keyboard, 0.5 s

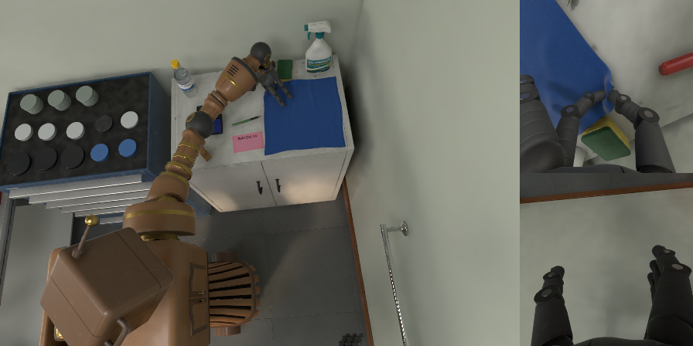R 160 1250 -238, 47 88 4, -8 0 100, 126, tips 0 -75 145, 23 74 147, 0 74 147, -23 74 147. L -117 1250 784, 3 100 -2, -74 4 67, 1, tips 0 12 145, 23 -100 131, 0 -7 147, -23 -100 131. Camera 1275, -12 94 31, 99 12 0

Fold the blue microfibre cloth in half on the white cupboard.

L> d15 r51 s27 x1 thumb 0 -3 -3 index 0 7 5 middle 0 3 -5 ring 0 7 5
